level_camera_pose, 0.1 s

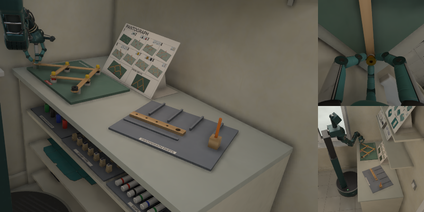R -580 550 1557, 0 100 0, -55 0 -84, 27, tips 0 -22 152, 19 11 152, -20 11 152. Base. Camera 1393, 5 43 90, 99 -12 0
R355637639500600500445500416027t500500500i500500500m500500500 B500500500

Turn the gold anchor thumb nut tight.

R355637639500600499484499401029i502501500
